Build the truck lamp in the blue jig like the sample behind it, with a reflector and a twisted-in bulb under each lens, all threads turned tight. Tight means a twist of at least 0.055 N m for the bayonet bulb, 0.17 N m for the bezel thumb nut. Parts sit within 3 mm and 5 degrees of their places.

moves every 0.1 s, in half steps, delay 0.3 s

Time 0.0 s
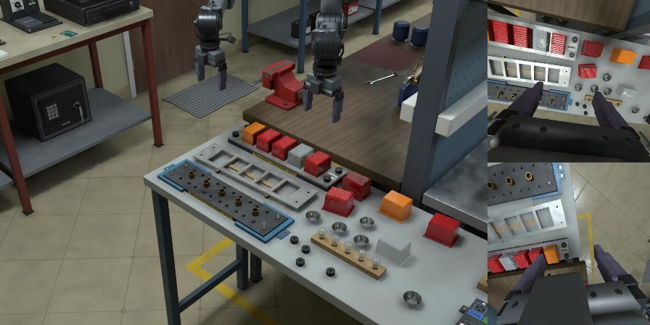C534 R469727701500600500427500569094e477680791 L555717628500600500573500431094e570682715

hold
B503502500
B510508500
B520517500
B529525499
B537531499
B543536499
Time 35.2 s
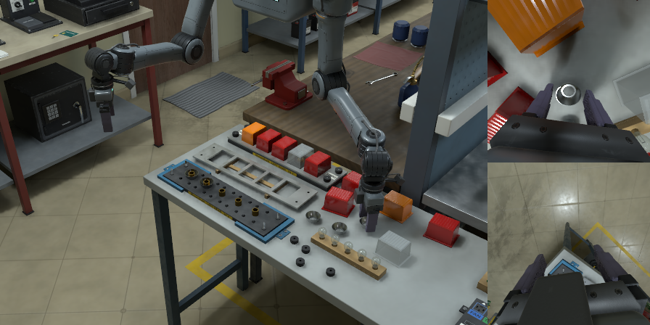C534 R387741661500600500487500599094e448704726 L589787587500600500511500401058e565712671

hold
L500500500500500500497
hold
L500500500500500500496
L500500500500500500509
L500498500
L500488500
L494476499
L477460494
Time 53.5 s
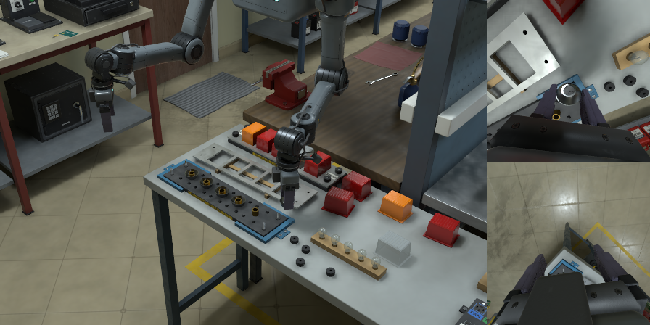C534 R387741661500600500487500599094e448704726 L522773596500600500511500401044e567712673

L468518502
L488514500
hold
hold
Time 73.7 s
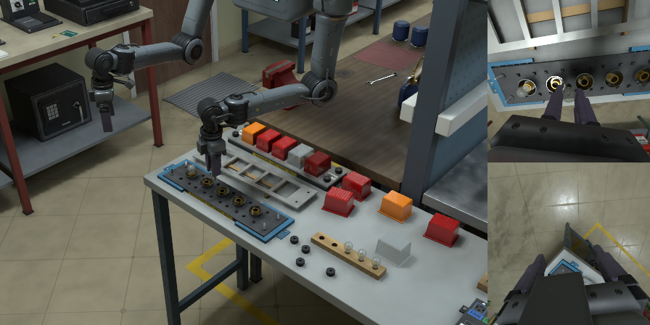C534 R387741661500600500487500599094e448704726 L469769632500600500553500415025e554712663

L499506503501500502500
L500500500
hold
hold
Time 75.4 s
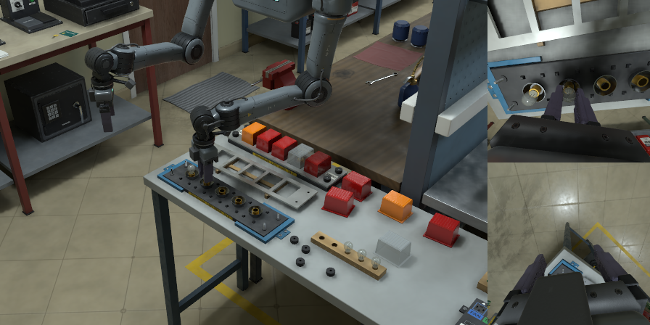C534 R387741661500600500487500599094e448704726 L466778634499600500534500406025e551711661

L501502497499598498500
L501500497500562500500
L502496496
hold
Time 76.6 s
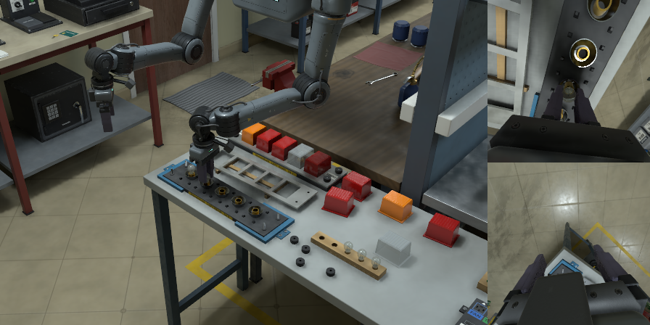C534 R387741661500600500487500599094e448704726 L465778634500600500443500418025e549711657

hold
hold
hold
L500488500
L502474499
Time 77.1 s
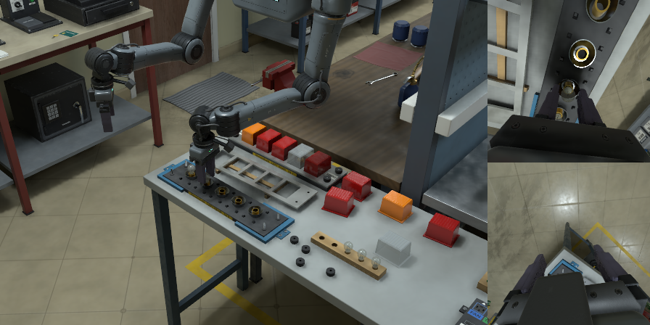C534 R387741661500600500487500599094e448704726 L466778634500600500443500418036e549711657

L507458496
L517448486500498500503
L542460466500494500500
L568480446500492500500
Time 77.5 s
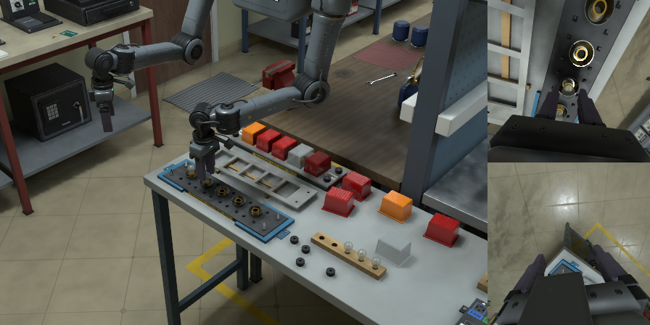C534 R387741661500600500487500599094e448704726 L466772633500600500443500418036e549711660

L583494437500490500500
L584500435499490498500
L584504435499490498500
L586504434500490500500
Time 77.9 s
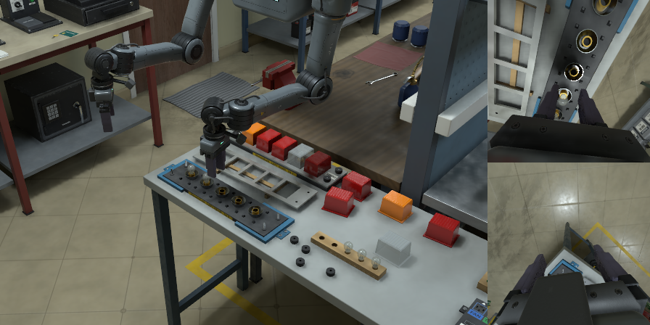C534 R388741661500600500487500599094e448704726 L479766623499600500448500415039e554712667

L584502435500490500500
L584502435499490498500
L583502434499490498500
L583502434500490500500
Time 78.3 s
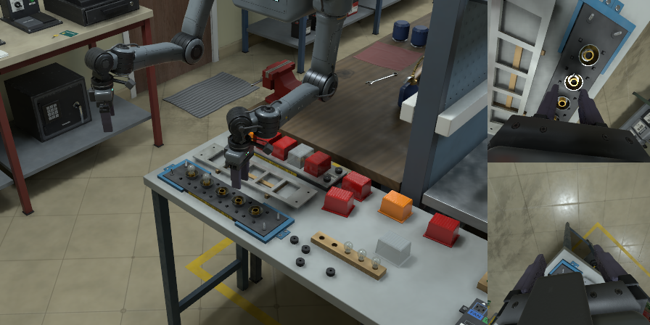C534 R387741661500600500487500599094e448704726 L498767609499600500455500411039e558712671

L582500435500490500500
L584502435499490498500
L584502435499490498500
L583502434500490500500
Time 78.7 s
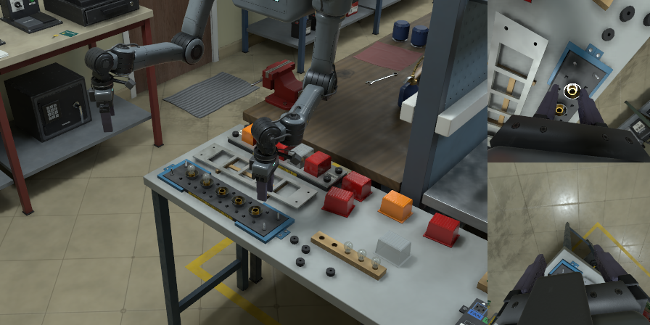C534 R387741661500600500487500599094e448704726 L517768594499600500462500408039e557712670

L583502434500488500500
L584502435499488498500
L584502435499490498500
L583500434499490498500
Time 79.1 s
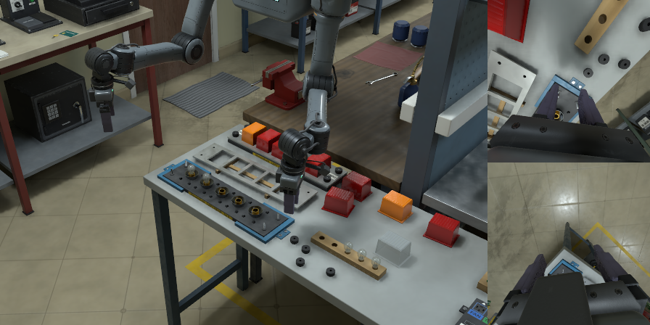C534 R387741661500600500487500599094e448704726 L535768580499600500469500405039e556712663

L585500433499490498500
L584502435500490500500
L577508443500492500500
L564514451499492498500
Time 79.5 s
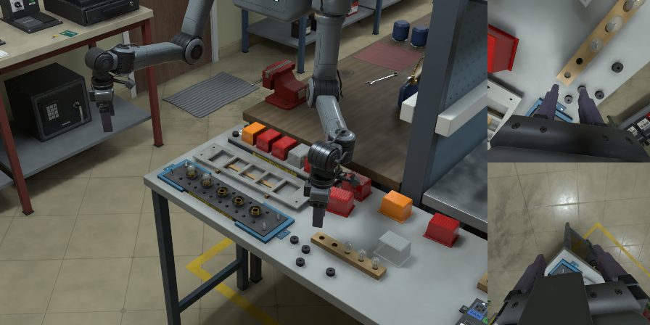C534 R387741661500600500487500599094e448704726 L554769565500600500477500403039e560711651

L541518468499494498500
L522518483
L508512495
hold
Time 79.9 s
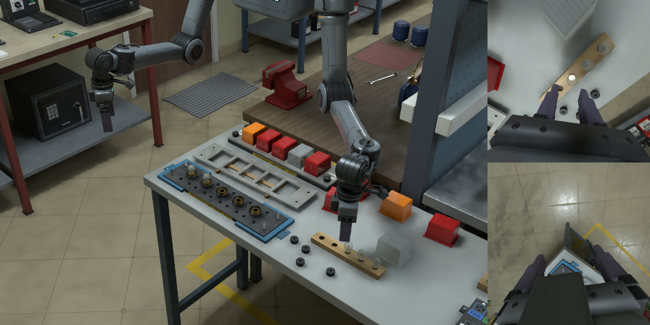C534 R388741661500600500487500599094e448704726 L568771554500600500483500401039e567708640

hold
hold
L498510501
L498520501
L500526500
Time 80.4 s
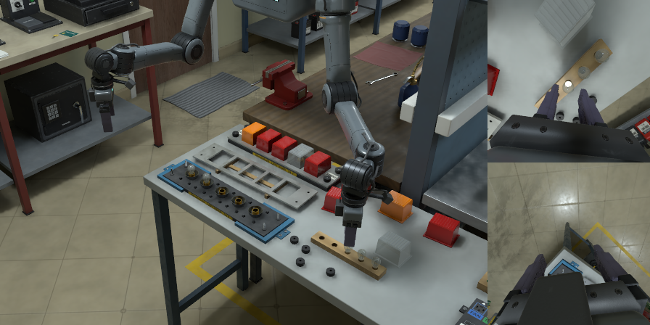C534 R387741661500600500487500599094e448704726 L569773554500600500483500401039e569707639

L500530500
L498528501
L501520502
L502510499
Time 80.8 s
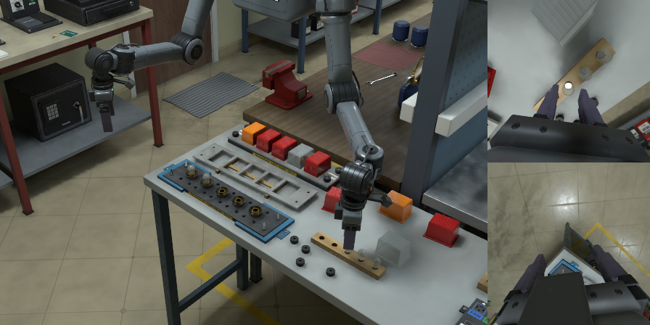C534 R387741661500600500487500599094e448704726 L569777554500600500483500401039e572707639

L500504500
hold
L498500501500500500485
hold
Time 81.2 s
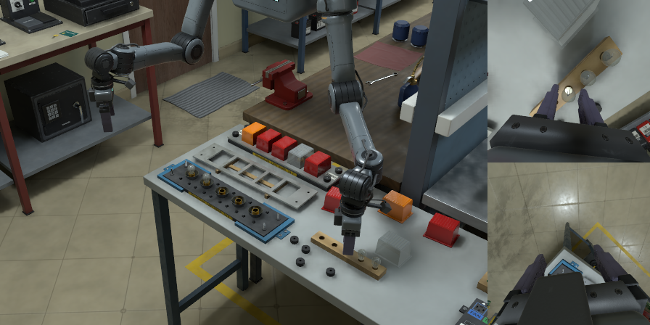C534 R387741661500600500487500599094e448704726 L569781554500600500483500401039e573707638

hold
hold
hold
L500500500500500500497
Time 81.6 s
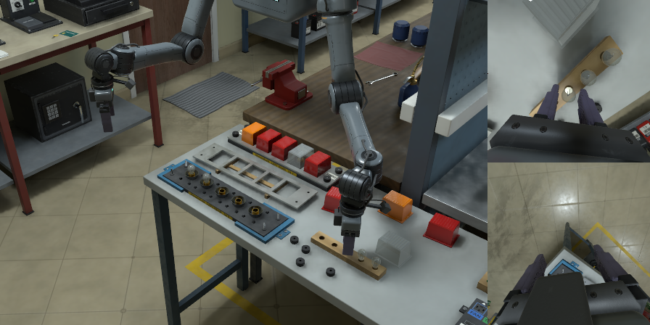C534 R387741661500600500487500599094e448704726 L569781554500600500483500401025e573707638

hold
L500500500500500500496
L500500500500500500508
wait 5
L500488500
L499472498
L499456498
L497446502500498500500
L479444516500494500500
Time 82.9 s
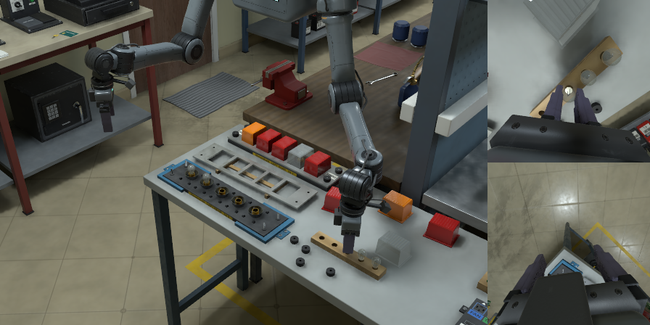C534 R387741661500600500487500599094e448704726 L569779554500600500483500401025e572707639

L460452531500490500500
L438474548501484502500
L421494561503480501500
L412502567502478499500
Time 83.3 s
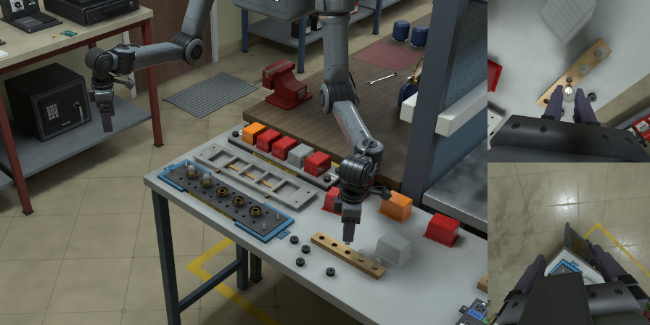C534 R388741661500600500487500599094e448704726 L566768556500600499486499401025e563709643

L413504564500478500500
L414504563500480500500
L414504566500480500500
L414504566501478502500
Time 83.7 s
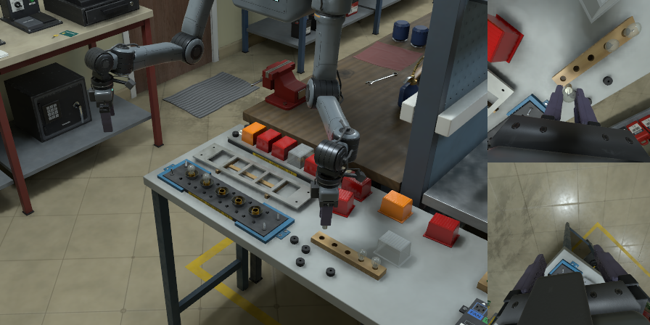C534 R387741661500600500487500599094e448704726 L548766569500600500501500400025e557711657

L416504565501478502500
L414502563500480500500
L414504563500480500500
L414504563501478502500
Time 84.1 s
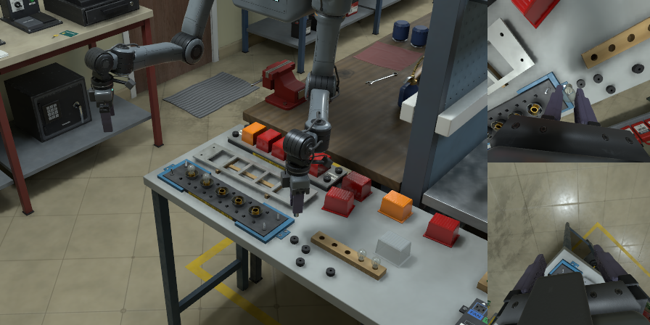C534 R387741661500600500487500599094e448704726 L530767583500600500518500402025e558712668

L414502563501478502500
L416502565500478500500
L416504565500478500500
L416504565501480502500
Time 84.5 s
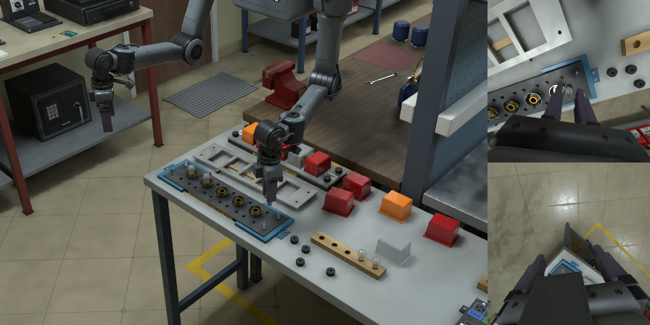C534 R387741661500600500487500599094e448704726 L510767598500600500533500406025e562712670

L414502563501480502500
L423508557500480500500
L435514547500484500500
L457518533501490502500
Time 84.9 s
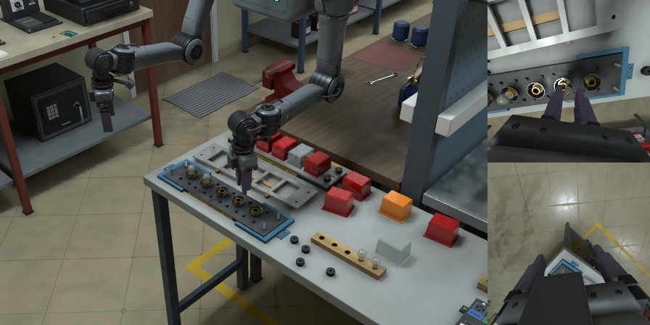C534 R387741661500600500487500599094e448704726 L492768612500600500548500412025e561712667

L476518518501494502500
L492512505
hold
hold
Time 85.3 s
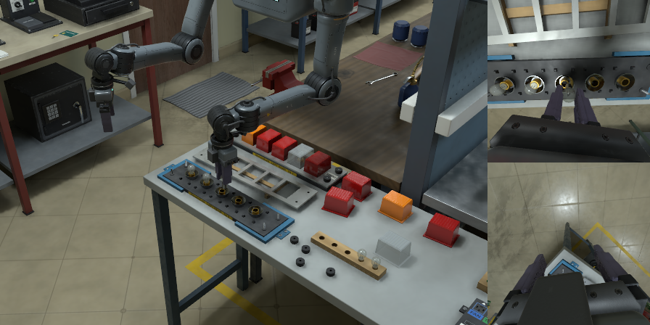C534 R387741661500600500487500599094e448704726 L479771621500600500557500418025e558712664

L500500500
hold
L500504500
L497508499
L497510499
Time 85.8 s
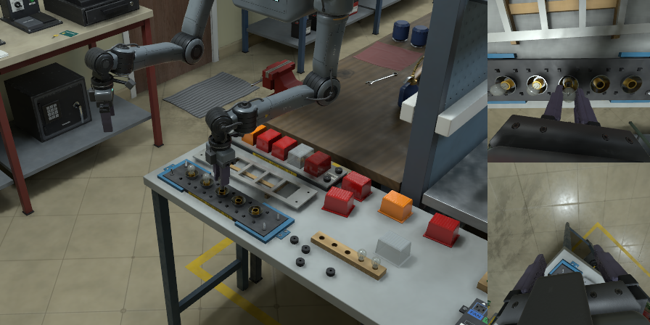C534 R387741661500600500487500599094e448704726 L479772621500600500558500418025e558712664

L500512500
L502516499
L500520500
L500520500
